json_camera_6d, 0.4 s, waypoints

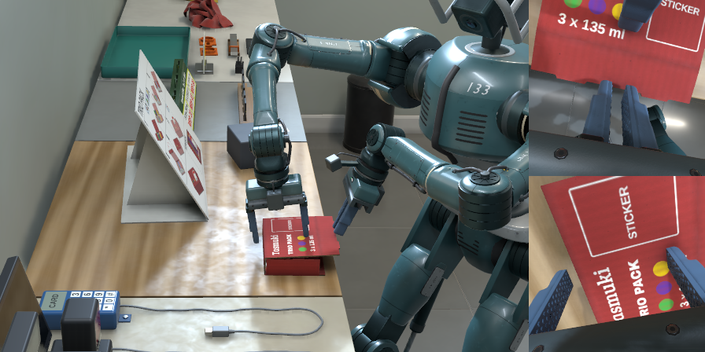R 33 117 1792, 13 89 43, 99 -13 -4, 92. L 155 104 1791, -40 83 39, -4 -44 90, 12. Base. Camera 932, 3 -90 -43
{"right": {"position": [0.033, 0.117, 1.792], "rotation": [-0.016, -0.432, 0.902, 0.991, -0.127, -0.043], "gripper": 0.092}, "left": {"position": [0.155, 0.104, 1.791], "rotation": [-0.915, -0.347, -0.207, -0.038, -0.436, 0.899], "gripper": 0.012}, "base": [0.000, 0.000, 0.000]}

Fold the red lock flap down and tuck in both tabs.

{"right": {"position": [0.039, 0.118, 1.792], "rotation": [-0.018, -0.431, 0.902, 0.990, -0.136, -0.045], "gripper": 0.092}, "left": {"position": [0.147, 0.134, 1.802], "rotation": [-0.956, -0.256, -0.146, -0.021, -0.437, 0.899], "gripper": 0.012}, "base": [0.000, 0.000, 0.000]}
